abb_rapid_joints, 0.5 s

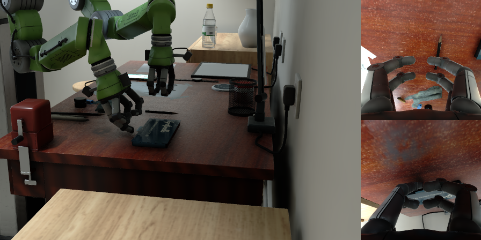R joints 34 -22 22 114 155 114 35, 398 -350 15, 39 0 -92, 23 97 9, 0, tips 0 0 147, 18 11 108, -18 12 108, -18 -12 108. L joints -41 6 41 63 125 141 -106, 430 -111 44, 0 0 -100, -5 -100 0, 21, tips 18 19 131, 18 -18 131, -18 -18 131, -18 18 131. Torso joints 648. Camera 705 -1431 376, -16 94 -29, 99 17 1
T_ROB_R: MoveAbsJ [34.5,-22.3,21.5,113.8,154.9,114.3,34.9], vmax, fine, tool0;
T_ROB_R: g_MoveTo 0.0;
T_ROB_R: Set_thumb [-0.1,0.1,146.5];
T_ROB_R: Set_index [18.4,11.2,108.0];
T_ROB_R: Set_middle [-18.4,11.5,108.5];
T_ROB_R: Set_ring [-18.4,-11.5,108.5];
T_ROB_L: MoveAbsJ [-41.5,6.1,40.6,62.9,125.4,140.8,-105.8], vmax, fine, tool0;
T_ROB_L: g_MoveTo 20.8;
T_ROB_L: Set_thumb [18.4,18.7,130.8];
T_ROB_L: Set_index [18.4,-18.1,130.6];
T_ROB_L: Set_middle [-18.4,-18.1,130.6];
T_ROB_L: Set_ring [-18.4,18.1,130.6];
Set_torso [648.2];

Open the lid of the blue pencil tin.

T_ROB_R: MoveAbsJ [32.7,-20.1,22.1,112.1,153.8,115.3,36.1], vmax, fine, tool0;
T_ROB_R: Set_thumb [0.2,-0.1,146.8];
T_ROB_R: Set_index [18.4,11.0,107.9];
T_ROB_R: Set_middle [-18.4,11.6,108.4];
T_ROB_R: Set_ring [-18.4,-11.6,108.4];
T_ROB_L: MoveAbsJ [-41.5,6.0,40.6,62.9,125.4,140.8,-105.8], vmax, fine, tool0;
T_ROB_L: g_MoveTo 20.9;
T_ROB_L: Set_thumb [18.4,18.6,130.9];
T_ROB_L: Set_index [18.4,-18.1,130.3];
T_ROB_L: Set_middle [-18.4,-18.1,130.3];
T_ROB_L: Set_ring [-18.4,18.1,130.3];
